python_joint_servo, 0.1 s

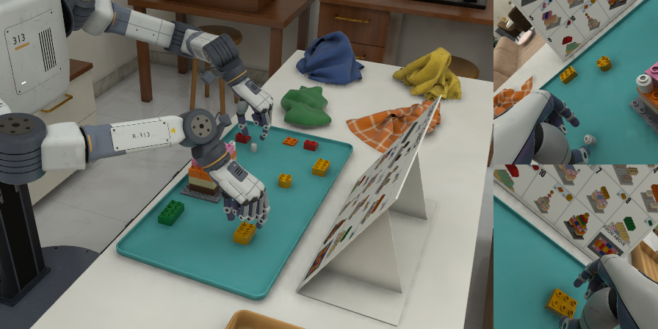R joints 83 25 -91 77 52 -64 62, 699 -98 52, 0 0 -100, 100 -1 0, 30, tips 15 16 124, 15 78 125, 6 43 74, -10 40 66, -21 39 59. L joints 49 49 -48 109 43 -78 44, 581 236 57, 0 0 -100, -100 5 0, 19, tips 15 -24 124, 15 -70 126, 7 -44 74, -10 -40 66, -21 -39 59. Torso joints 599. Camera 1073 -1005 800, -32 78 -53, 92 39 2
right.servo_j([1.445, 0.439, -1.588, 1.344, 0.912, -1.117, 1.076])
right.gripper.move(0.030)
right.move_thumb(0.015, 0.016, 0.124)
right.move_index(0.015, 0.078, 0.125)
right.move_middle(0.006, 0.043, 0.074)
right.move_ring(-0.010, 0.040, 0.066)
right.move_little(-0.021, 0.039, 0.059)
left.servo_j([0.851, 0.861, -0.844, 1.907, 0.745, -1.363, 0.761])
left.gripper.move(0.019)
left.move_thumb(0.015, -0.024, 0.124)
left.move_index(0.015, -0.070, 0.126)
left.move_middle(0.007, -0.044, 0.074)
left.move_ring(-0.010, -0.040, 0.066)
left.move_little(-0.021, -0.039, 0.059)
torso.move(0.599)

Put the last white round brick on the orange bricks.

right.move_middle(0.006, 0.044, 0.074)
right.move_little(-0.022, 0.039, 0.059)
left.servo_j([0.845, 0.863, -0.845, 1.906, 0.740, -1.357, 0.761])
left.gripper.move(0.018)
left.move_index(0.015, -0.070, 0.125)
left.move_middle(0.006, -0.044, 0.074)
left.move_ring(-0.010, -0.040, 0.065)
